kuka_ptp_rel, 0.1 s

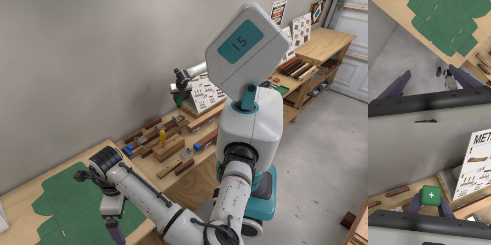R joints 108 63 -114 111 -115 87 -74, 491 -421 204, 28 -43 -86, -84 -55 0, 42. L joints 4 110 14 105 114 -101 38, 345 456 358, 0 0 -100, 33 -94 0, 128. Torso joints 357. Base. Camera 63 718 1020, 25 -72 -64, -95 -32 -1

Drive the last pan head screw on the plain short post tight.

R: PTP_REL {A1 0.47, A2 0.55, A3 0.17, A4 0.63, A5 0.00, A6 0.06, A7 -1.01}
R: GRIP(31.8)
L: PTP_REL {A1 0.39, A2 -0.24, A3 -0.17, A4 0.10, A5 -0.13, A6 -0.20, A7 0.03}
